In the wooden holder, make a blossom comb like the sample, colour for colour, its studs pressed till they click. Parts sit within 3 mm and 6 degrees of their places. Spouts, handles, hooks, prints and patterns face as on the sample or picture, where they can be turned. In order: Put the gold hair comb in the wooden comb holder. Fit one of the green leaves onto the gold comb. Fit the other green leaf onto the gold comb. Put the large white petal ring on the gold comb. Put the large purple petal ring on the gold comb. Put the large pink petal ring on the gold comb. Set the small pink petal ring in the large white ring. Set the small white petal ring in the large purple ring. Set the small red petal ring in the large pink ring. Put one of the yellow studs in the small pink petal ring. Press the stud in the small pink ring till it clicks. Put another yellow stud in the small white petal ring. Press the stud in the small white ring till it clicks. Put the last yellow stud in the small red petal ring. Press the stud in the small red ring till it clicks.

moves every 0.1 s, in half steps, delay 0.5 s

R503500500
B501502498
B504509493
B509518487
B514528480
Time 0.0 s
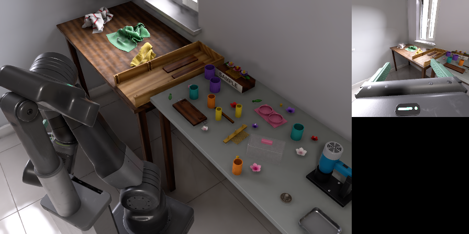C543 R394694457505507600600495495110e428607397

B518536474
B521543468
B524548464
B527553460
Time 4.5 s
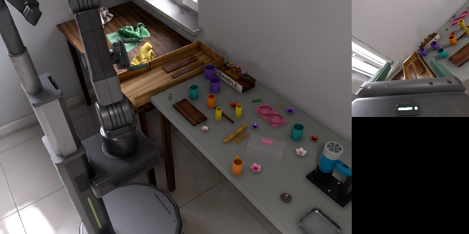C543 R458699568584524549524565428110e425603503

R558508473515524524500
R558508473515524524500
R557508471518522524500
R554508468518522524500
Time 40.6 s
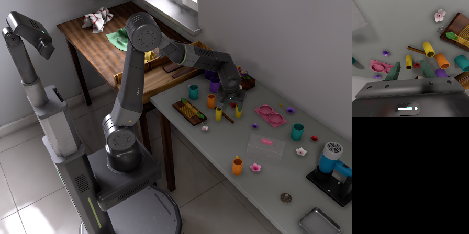C543 R557742516517594528416499554055e471633493

R564494455502538499500
R561494455502536499500
R561496455499536498500
R561494455499538498500
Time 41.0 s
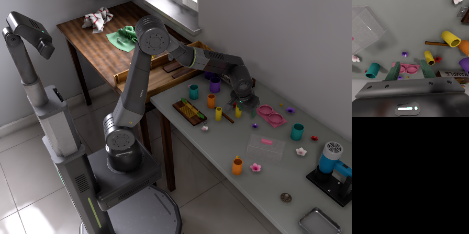C543 R571742506526594522435500576055e478635492

R561496455500538497500
R561498455500538497500
R561500455499538498500
R560504453499538498500
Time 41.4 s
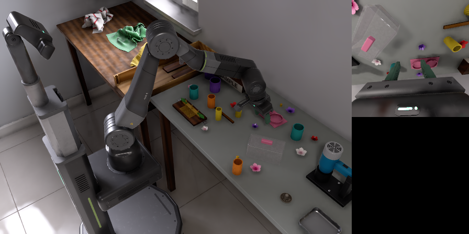C543 R585741496531594515458500591055e486639490

R560510453500536497500
R557516456500536497500
R554526458499538498500
R549534462499538498500
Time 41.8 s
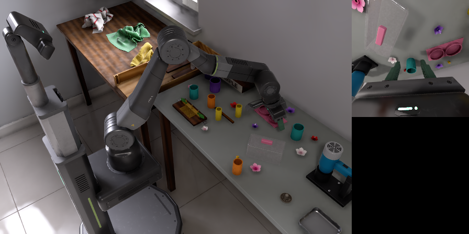C543 R598741488535594506482500598055e493643489

R540546470499534498500
R528552477500530497500
R513546487500518497500
R505534493
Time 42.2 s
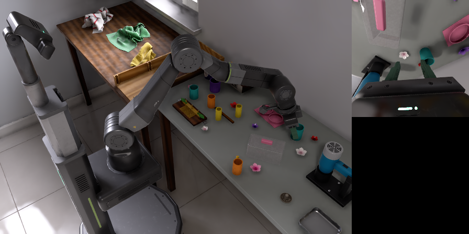C543 R611744478536593496510500599055e504651488

R499518498
hold
R498498501
hold
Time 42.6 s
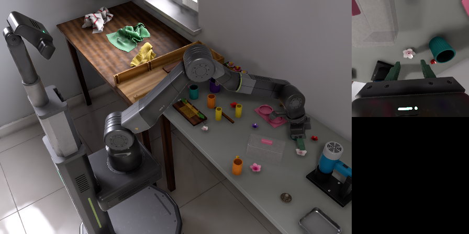C543 R619755471534593487534500594055e515662488

R497500500
R496504501
R496510501
R497520503500502500500
R497526500
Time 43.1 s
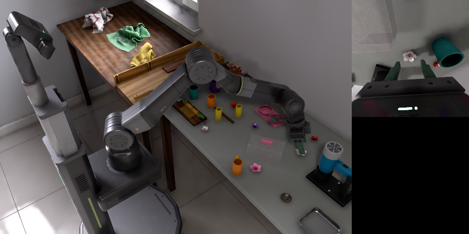C543 R619758471535593487534500594055e516664488

R497524500
R497514500500500500500
R498506501
R498500501
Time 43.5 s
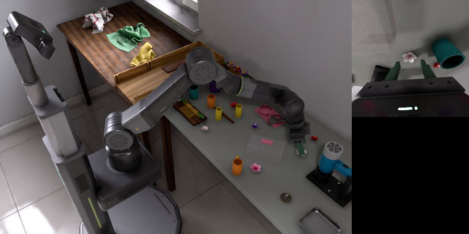C543 R619760471535593487535500594055e517665488

hold
R497496500500500500482
hold
hold
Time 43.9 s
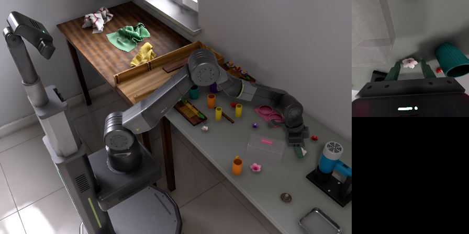C543 R619765471534593487535500594055e518666488

hold
hold
hold
R498498501500500500495
R498496501
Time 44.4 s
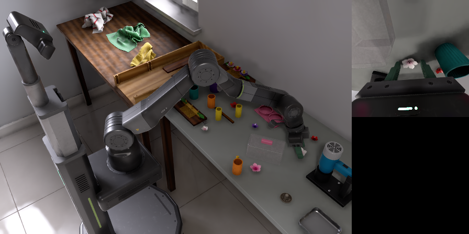C543 R619765471534593487535500594047e518666488

R496482501
R494462502500498500500
R486434509500492500500
R476416518500488500500
R453414531500488500500
R435424544500488500500
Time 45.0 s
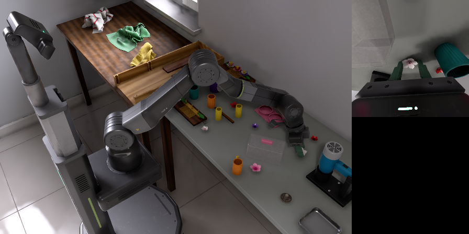C543 R619764471534593487535500594040e518666488

R421442555500486500500
R412460560500486500500
R407476564500488500500
R406486565500488500500
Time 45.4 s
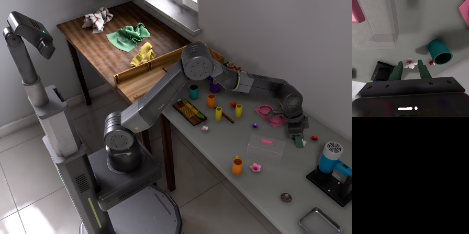C543 R616750474535593489529500596040e512660488

R406494565501486502500
R405498564501486502500
R405500564500486500500
R403500565500486500500
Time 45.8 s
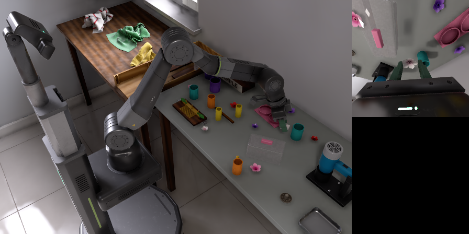C543 R598739486536593493520500598040e496646491

R403500565501486502500
R405500564501486502500
R406500565500486500500
R405500564500488500500
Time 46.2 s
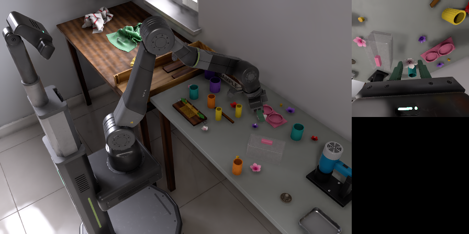C543 R578738500537593496510500600040e480637494

R405500564501486502500
R405502564501486502500
R406502565501486502500
R406502565501486502500
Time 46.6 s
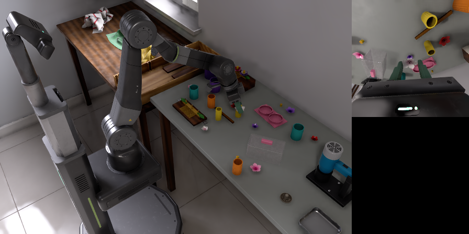C543 R558739514537593500499500600040e465631496

R406506565501486502500
R407512564500486500500
R409520563500486500500
R415528560501488502500
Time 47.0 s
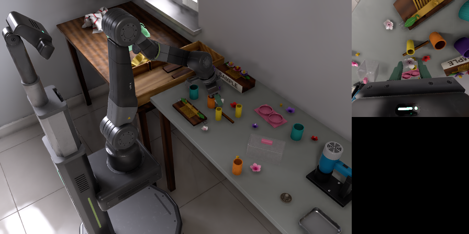C543 R537739528537593504489500599040e452628495

R432540549501490502500
R451548535501492502500
R473542520
R489530509
